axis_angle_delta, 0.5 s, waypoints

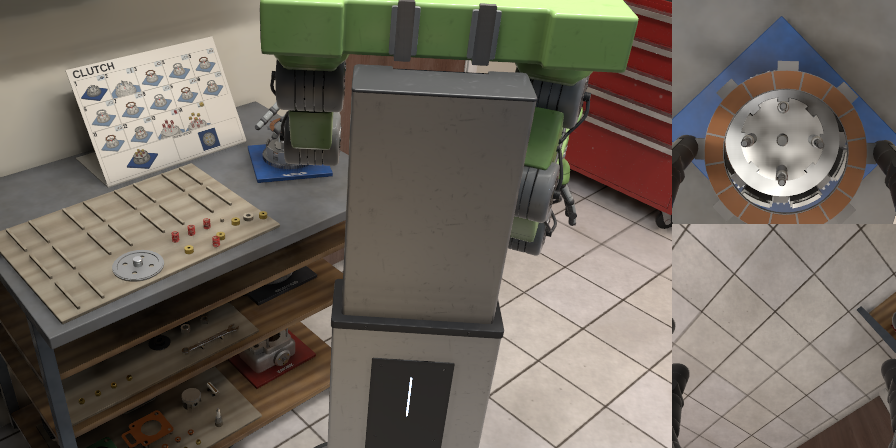R 349 -297 85, 0 0 -100, 0 100 0, 126, tips 18 -74 147, 18 74 147, -18 74 147, -18 -74 147. L 678 316 122, 23 42 -88, 88 -48 0, 126, tips 18 98 131, 18 -104 128, -18 -64 146, -18 68 145. Base. Camera -1082 102 976, 83 3 -55, 6 -100 3

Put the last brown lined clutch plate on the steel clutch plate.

right position: 0.0 0.0 0.0
left position: 0.0 0.1 -3.7; rotation: -0.42 0.60 0.68 0.7; thumb: 0.0 0.0 0.0; index: 0.0 -0.1 -0.2; middle: 0.0 1.5 0.3; ring: 0.0 -1.5 0.3
base: 0.0 0.0 0.0
